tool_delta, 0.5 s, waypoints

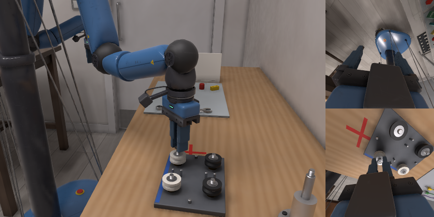R 42 356 620, 0 100 0, 51 0 -86, 18. L -360 340 1441, 0 100 0, 58 0 -81, 94. Base. Camera 427, 0 38 92, 100 0 0

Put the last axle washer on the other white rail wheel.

R499499506500500500497 B500500500
